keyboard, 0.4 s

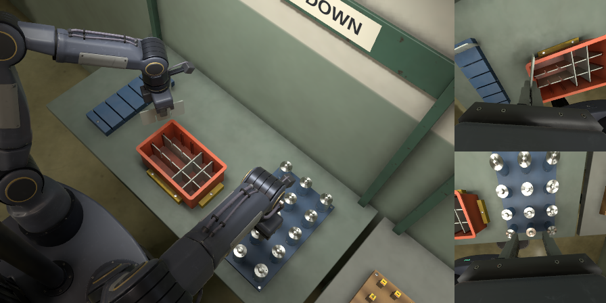R 87 957 330, 0 100 0, 72 0 -69, 50. L -155 974 674, 0 100 0, 35 0 -94, 2. Base. Camera 1138, 2 87 49, 100 -3 0

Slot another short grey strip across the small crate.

L> d22 s57 q15 x2
